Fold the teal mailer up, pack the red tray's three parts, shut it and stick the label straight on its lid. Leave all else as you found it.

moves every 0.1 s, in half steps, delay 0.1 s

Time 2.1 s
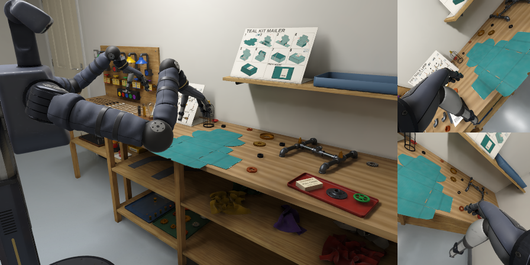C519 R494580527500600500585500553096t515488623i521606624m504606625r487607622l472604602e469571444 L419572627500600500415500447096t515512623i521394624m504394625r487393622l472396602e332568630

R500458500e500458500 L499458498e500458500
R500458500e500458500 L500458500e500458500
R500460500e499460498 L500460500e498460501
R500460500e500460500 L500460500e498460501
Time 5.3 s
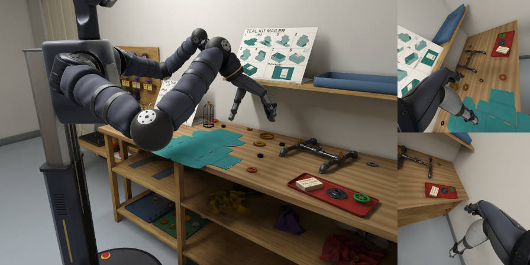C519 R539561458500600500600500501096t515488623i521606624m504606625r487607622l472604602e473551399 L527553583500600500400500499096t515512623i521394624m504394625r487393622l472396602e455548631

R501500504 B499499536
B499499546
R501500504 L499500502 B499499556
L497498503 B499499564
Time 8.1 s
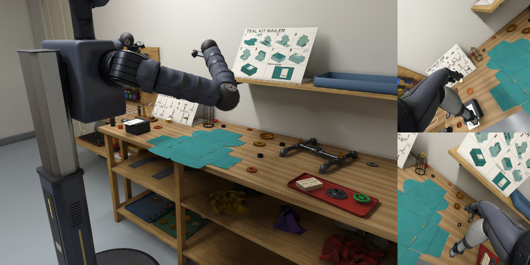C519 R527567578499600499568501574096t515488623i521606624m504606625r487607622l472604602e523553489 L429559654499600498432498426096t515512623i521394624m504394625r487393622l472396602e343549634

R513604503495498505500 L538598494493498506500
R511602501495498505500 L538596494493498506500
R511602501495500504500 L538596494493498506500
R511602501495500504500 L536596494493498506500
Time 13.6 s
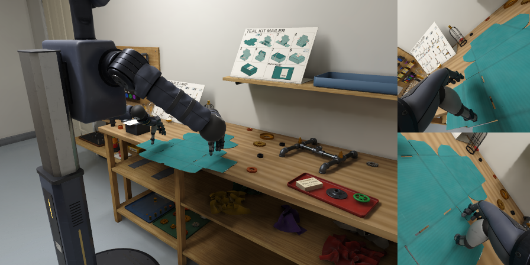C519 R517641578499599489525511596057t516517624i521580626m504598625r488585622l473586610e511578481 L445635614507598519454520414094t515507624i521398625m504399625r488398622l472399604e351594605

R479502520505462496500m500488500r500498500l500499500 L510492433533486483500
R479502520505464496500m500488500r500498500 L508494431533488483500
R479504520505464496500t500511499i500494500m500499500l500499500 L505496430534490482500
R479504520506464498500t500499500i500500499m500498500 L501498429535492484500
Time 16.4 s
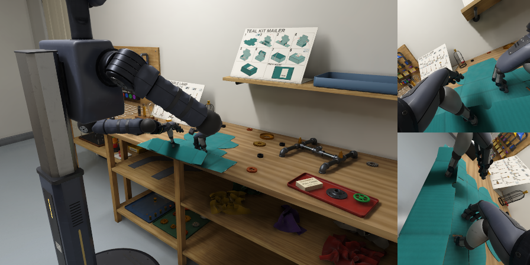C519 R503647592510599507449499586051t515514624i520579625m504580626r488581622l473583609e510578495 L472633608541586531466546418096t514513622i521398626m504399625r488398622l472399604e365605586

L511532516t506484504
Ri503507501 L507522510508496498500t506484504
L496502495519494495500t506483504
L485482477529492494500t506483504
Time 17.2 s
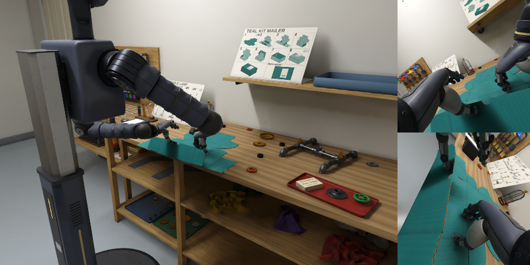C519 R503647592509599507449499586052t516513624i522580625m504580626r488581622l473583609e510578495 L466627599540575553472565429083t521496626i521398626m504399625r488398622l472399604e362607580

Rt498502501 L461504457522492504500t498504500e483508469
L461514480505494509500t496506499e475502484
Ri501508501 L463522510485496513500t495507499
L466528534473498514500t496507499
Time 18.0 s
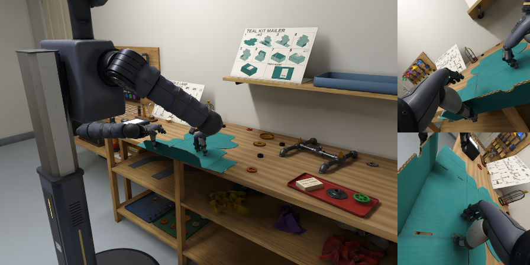C519 R503647592509599507449499586052t516513625i521579626m504580626r488581622l473583609e510578495 L447633599527586544466551421094t515507624i521398626m504399625r488398622l472399604e349607579

L453532586474510509500e436456570
L476532594473512508500e458454572
Ri501510500 L518526588472510504500e499466563
L556522567471510502500e538484548
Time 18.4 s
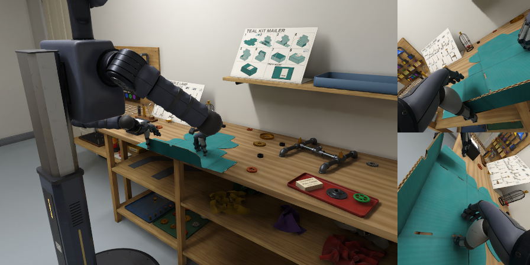C519 R503647592509599507449499586052t515513625i521580625m504580626r488581622l473583609e510578495 L439639616524594524457532416095t515508624i521398626m504399625r488398622l472399604e337598593

Rt497502500 L581520523476514505500e562500530
L588516482481518505500t501499500e571510516
L584514452488522508500e571514503
L575510442493524510500t503499500e568512498
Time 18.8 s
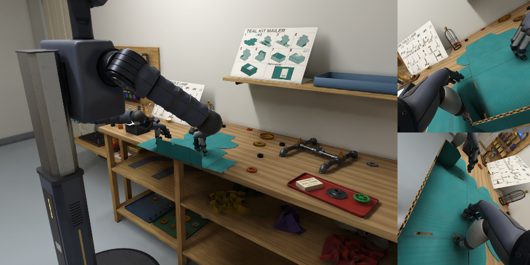C519 R503647592509599506449499586052t515513625i521580625m504580626r488581622l473583609e510578495 L454642618523597506447518417094t513507624i521398626m504399625r488398622l472399604e347597600

Ri501511501 L568508439496524514500e568508498
L566508444498526515500t505501500
L561510452500528516500
Rt497501499i501511500 L555510458500528516500t503503500
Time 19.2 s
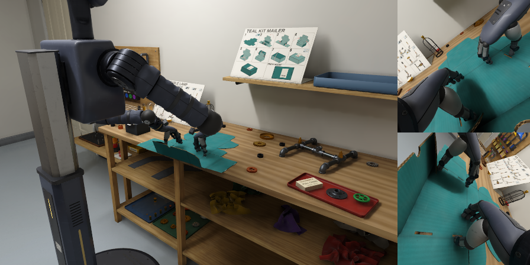C519 R503647592509599507449499586052t515514625i521580625m504580626r488581622l473583609e510578495 L467643604514599500431510428092t515506624i521398626m504399625r488398622l472399604e362598600

L535516468500530516500
L513524480502530516500
R501536496 L502532491501522512500t500501500
R501530496 L499534498500514508500t498499500
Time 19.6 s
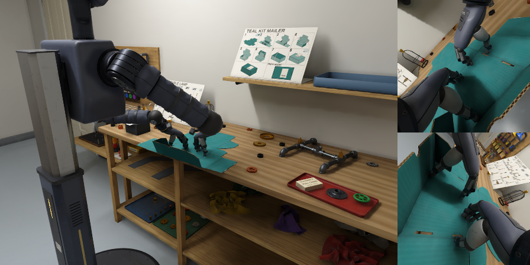C519 R503647592509599507448498586052t515514623i521580625m504580626r488581622l473583609e510578495 L472647597502600500417502445094t517508624i521398626m504399625r488398622l472399604e371597601

R500514494t497501501 L498530501
R499492490496500499500 L496532499
R493468475496504501500t500499501i502508501 Lt497501500
R492448457497508503500t502499500i500497500 Lm502497502
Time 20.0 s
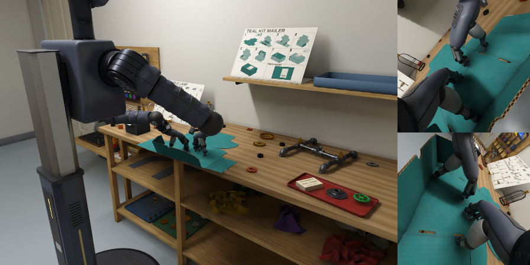C519 R503647591509599506448499586055t512514624i521589625m504580626r488581622l473583609e510577493 L473648597502600501415502448094t517509624i521399626m503401624r488398622l472399604e372597602

R486446429497510505500t503499500i499491500 Lt497499500
R483452409496512507500i499491500 Lt497499500
R481458402496514509500 Lm503496502
R477460403494514510500 Lt497498500
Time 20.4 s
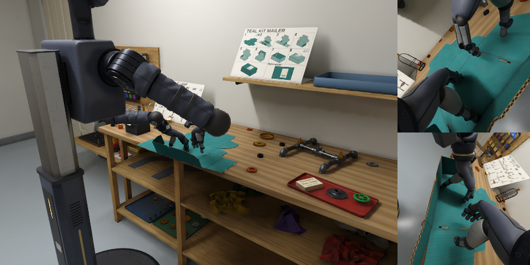C519 R499634574506600503456500590053t515513624i521582626m504580626r488581622l473583609e515572478 L473648597502600501415502448094t516509624i521399626m503400624r488398622l472399604e372597602

R473466404496514507500
R475474409495514505500 Lm504495502
R484488444497510505500
R497498482 Lt496498500m504495502
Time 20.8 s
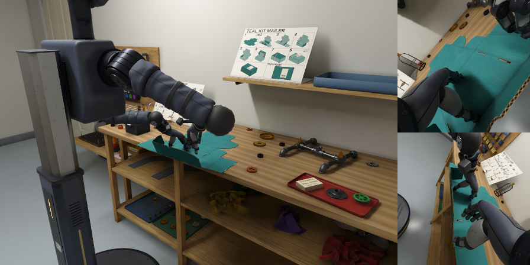C519 R493627554501600501465500594052t515513624i521581626m504580626r488581622l473583609e516564457 L473648597502600502415503448094t516508624i521399626m503400625r488398622l472399604e372597602

hold
hold
Lt497497501m503497501
Lm503497501
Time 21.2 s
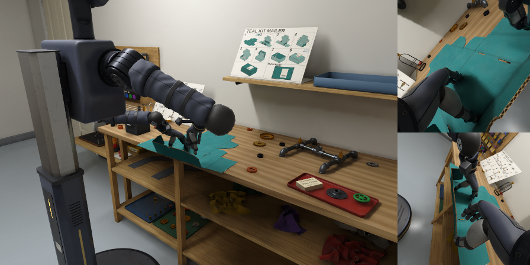C519 R493627553501600501466500594052t515513624i521581626m504580626r488581622l473583609e515563454 L473648597502600502415503448096t515509624i521399626m504398626r488398622l472399604e372597601

R505504505 Lt497497501m503498501
R506506507
hold
Lt499496501i500502500m501500500
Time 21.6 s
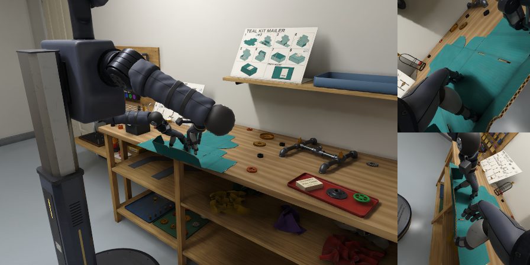C519 R493627553501600501466500594052t515513624i521581626m504580626r488581622l473583609e516563455 L473648597502600502415503448095t515508624i521399626m504397625r488398622l472399604e372597601

Lt500491502i500504501m500502500
Li500504501
R500502494
R486500456500508500500 Lt500493501i500501500
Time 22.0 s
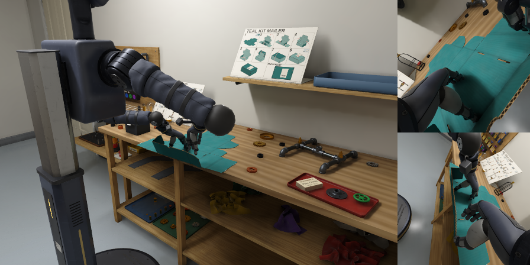C519 R493628553501600501466500594052t515513624i521581626m504580626r488581622l473583609e516563455 L473648597502600501415502448094t515508624i521401626m504397624r488398622l472399604e372597602

R470502421498514501500 Lt500494501
R466516414498516501500 Lt500495501i500499500
R474536435501512502500 Lt500496501
R492560473
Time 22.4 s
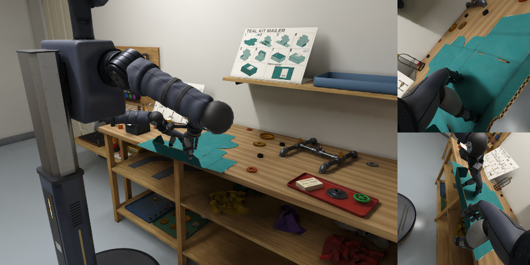C519 R487629538501600500475500597052t515513624i521581626m504580626r488581622l473583609e513558443 L473648597501600501414502448095t515508624i521400626m504397624r488398622l472399604e372597602

R513570511498500501500e500528521 Lt500497501
R536556546498494501500 Lt500498501
R553534570500488500500 Li500499499
R555516584500484500500
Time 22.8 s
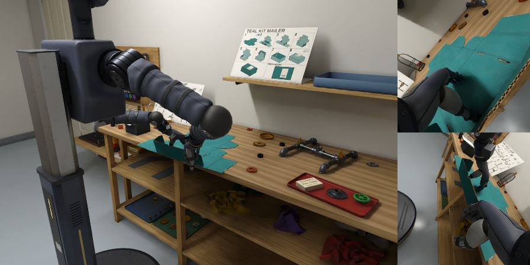C519 R491641541500600500473500596052t515513624i521581626m504580626r488581622l473582609e512561445 L473648597502600501414502448094t515508624i521401626m504398624r488398622l472399604e372597602

R545508587498480501500 Lt500496501
R526504584498478501500 Lt500497501
R502502581500476500500m499503500
R470502573500474500500i500502499
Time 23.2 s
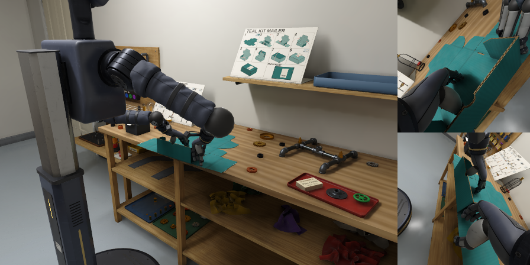C519 R499643557500600500460500591049t515513624i521576626m504579626r488581622l473583609e516567461 L473648597501600502414502448094t514508624i521400625m503398624r488398622l472399604e372597602

R455504560500474500500i501505499 Lt502497501
R460506534499482498500 Lt501497501
R472506510499490498500 L492530500
R483504499
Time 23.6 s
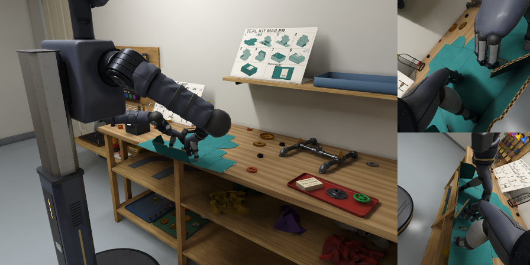C519 R491643568501600501446500584052t515513624i521580625m504581626r488581622l473583609e515572474 L473648597502600501414502448095t514509624i521400625m503398624r488398622l472399604e372597602

R491504498i500502500
R499502502 Lt501498500
R512500507499502502500
R547496518
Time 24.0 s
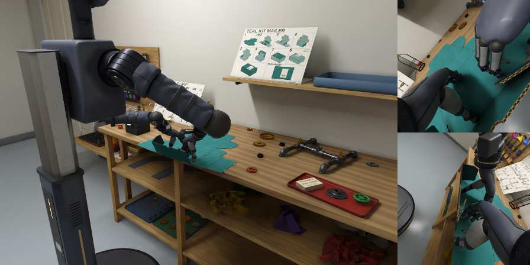C519 R489644567501600500445500584053t515513624i521581625m504581626r488581622l473583609e515572474 L473648597502600501414502448096t514509624i521400625m503398624r488398622l472399604e372597602

R580490526501502502500i501500501 Lt501497501
R602484524505504503500i500499501
R605482519507504504500
R588484509507504504500
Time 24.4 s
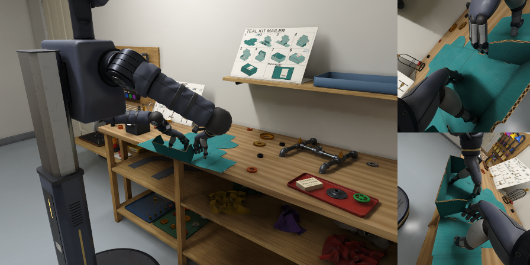C519 R506641571499600502447497585053t515513624i521582626m504581626r488581622l473583609e516571476 L473648597502600501414502448096t514510624i521400625m503398624r488398622l472399604e372597602

R562488506505502505500
R534496503
hold
hold
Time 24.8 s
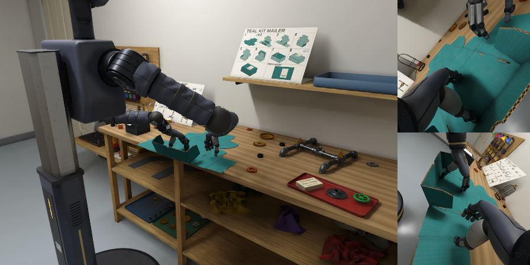C519 R516638572496600506448493585053t515513624i521581626m504581626r488581622l473583609e516570477 L473648597502600501414502448096t514510624i521400625m503398624r488398622l472399604e372597602

R502502501
R502500501502500499500 L492528500
R499496498507502502500 L490518501497502503500
R502492499514504506500 L489508499499504502500e493494510
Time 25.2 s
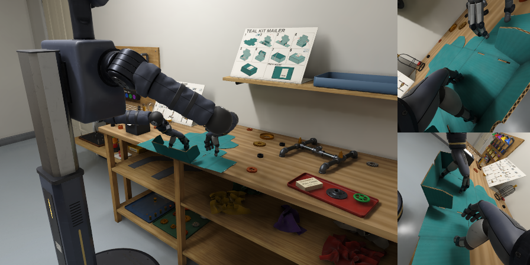C519 R516638572496600507448492585053t515513624i521581626m504581626r488581622l473583609e516570477 L473648597502600501414502448095t514509624i521400625m503398624r488398622l472399604e372597602

R513488509523502508500 L491504498502502501500
R524484518533500505500 L494500500504502499500
R530482525537498504500 L494500500507500494500
R535484530538498504500 L494502500508500492500t499502500i500499500
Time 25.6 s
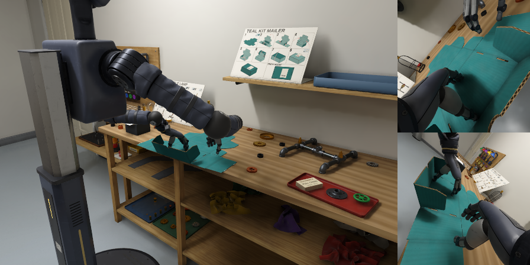C519 R519635575492596526450474583053t515513624i521581626m504581626r488581622l473583609e514573473 L472647597502600503413503450092t516506625i521400625m504399625r488398622l472399604e371596603

R536484533540498503500 L496504499509500493500
R536488533540498501500 L496504499509500493500
R536490532538498502500 L495504497510500491500t499502499
R533494530536498502500 L493506498512500490500
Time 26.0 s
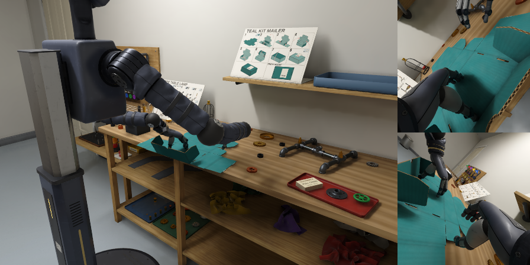C519 R526631582489586549450453572053t515513624i521581626m504581626r488581622l473583609e509580477 L472647597506599508413510451093t516507625i521398625m504399625r488398622l472399604e369597602

R528506527534496503500 L493506498515498487500
R523518525530496504500 L493504496520498484500t499503499m500499500
R516532520524498504500 L492502494526500480500
R503536518518500503500 L492502494525500478500
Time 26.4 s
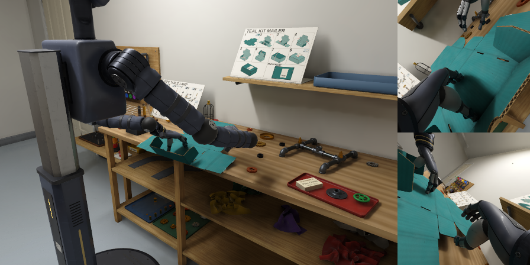C519 R533632589484569570450433555053t515513624i521581626m504581626r488581622l473583609e505585491 L471646596516596521415525453094t515507624i521399625m504399625r488398622l472399604e366599599

R485528521511500503500 L493504496519500484500t500502499m499500500
R475516523 L495504497510500491500t499502499
R477510521502500499500 Lt499502499
R481504516 L499504502
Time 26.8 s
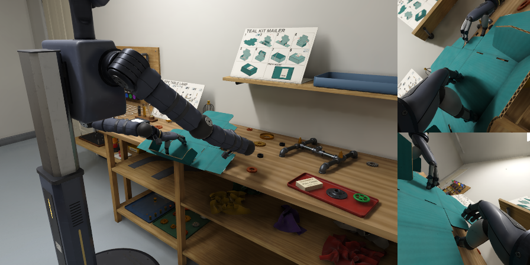C519 R529636594483564575451428550053t515513624i521581626m504581626r488581622l473583609e501584504 L471646596525592532418537456095t515508624i521399625m504398625r488398622l472399604e362601595

R488500510
Lt500501500
Lm501500500
hold
Lt500501500
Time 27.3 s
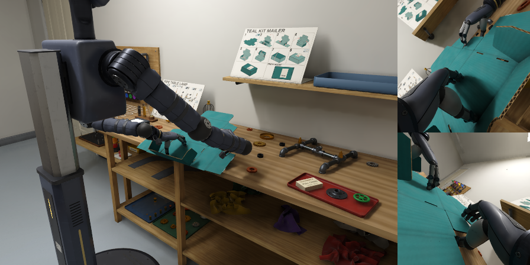C519 R527637595483563576451428549053t515513624i521581626m504581626r488581622l473583609e500586503 L471646596525592532418537457095t515509624i521399625m504399625r488398622l472399604e362602595

Lt500500501
R499500498
R497498497
hold
hold
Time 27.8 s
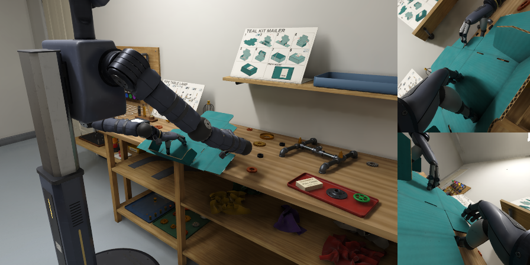C519 R527636595483563576451428550053t515513624i521581626m504581626r488581622l473583609e500586502 L471646596525592532418537456095t515508624i521399625m504399625r488398622l472399604e362602595

hold
R498492499498500499500t500508500i500493500m500492500r500492500l500493500e508500477
R491480498495500497500t500512500i500488500m500487500r500488500l500489500
R486472496486498496500t500512500i500487500m500487500r500488500l500489500 Lt500499499m499500500
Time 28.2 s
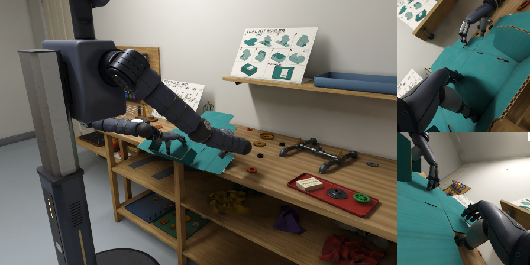C519 R527636595484564575451428550050t515515624i521580626m504579626r488580622l473581609e501586500 L471646596525592532418537456095t515508624i521399625m504399625r488398622l472399604e362601595

R484468496475496492500t500498500i500486500m500487500r500487500l500489500
R483468499468494490500t501502499i500498499m500501499r500495500l500495500 Lt500500499
R482474501466494489500t501513496i500495497m500501498 Lt500503499
R483478505465494487500t503529491i500491495m500499497 Lt500504498
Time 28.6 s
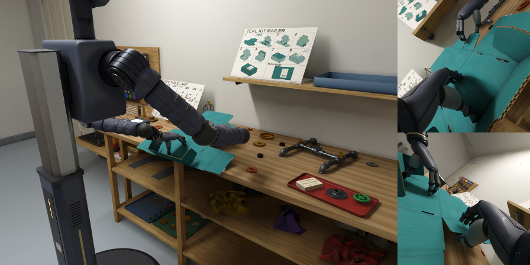C519 R524630594486576564446440559029t515520624i521564626m504564626r488564622l473567609e505584489 L471646596525591532418537457094t515508623i521399625m504399625r488398622l472399604e362602595

R483480505465492485500t503533488i499486495m500494498
R481480507465492485500t503523490m500494498 Lt501502499
R480482510465494485500t502515494i500491498m500492499r500494498l500494500 Lm501499500
R477484508464494483500t501512495i500490497l500493500
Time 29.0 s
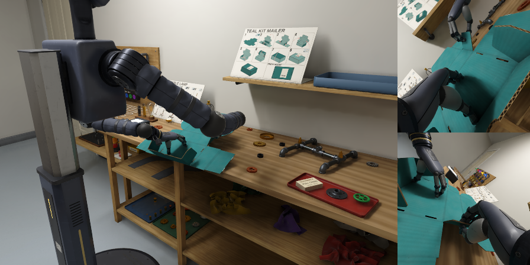C519 R520627594492591541437463569002t517543618i520557622m504563623r487567622l473568609e512575489 L471646596525591532418538457096t514510622i521399625m504399625r488398622l472399604e361602595

R477486508466494482500t502515493i500488496m500493499
R479488508473494485500t502517492e517460531 L499504502
R483490505480496489500t501517493i499488496m501494499r500499500l500497500
R490494503490498494500t501514495i499490497m501496500l500496500
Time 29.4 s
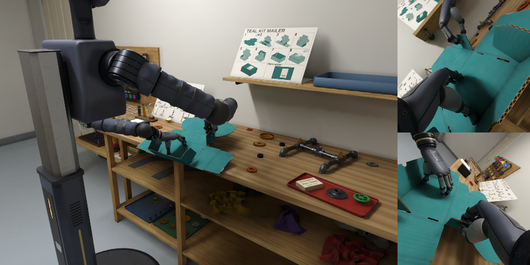C519 R516624595503598519431488571000t517543619i521555623m504559623r487562621l473561609e517567495 L471646596526591532418538457096t514511622i521399625m505400625r488398622l472399604e361602595

Rt500511496l500496500 Lm499498501
Rt500507498i500492498l500497500 Lm499497501
Rt499503500i500495499m500498500
Rt499501502i500489495m500490496r500509501l500507500 Lm499497500
